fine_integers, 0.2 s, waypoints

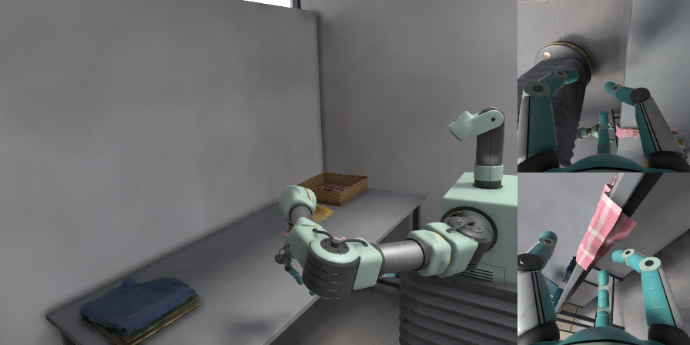R 420 -221 744, 98 21 2, 1 2 -100, 68, tips 0 -79 146, 20 11 147, -20 11 146. L 403 324 950, 3 -10 -99, 91 42 -1, 63, tips 0 10 147, 43 -25 147, -50 -29 147. Base. Camera -113 1111 1492, 62 -75 -24, -78 -62 -8
41997,-22062,74422,-12786,10477,-10484,6760,0,-7939,14631,1999,1133,14684,-2006,1131,14649,40327,32364,95006,16495,25752,-992,6253,0,984,14701,4302,-2498,14700,-5046,-2902,14650,0,0,0

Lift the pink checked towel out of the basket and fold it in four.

42716,-22004,74222,-12657,10474,-10638,6722,0,-7933,14607,1981,1095,14653,-1990,1109,14645,40308,32325,94977,16311,25883,-1037,6222,0,977,14702,4320,-2504,14691,-5054,-2937,14641,-31,44,3
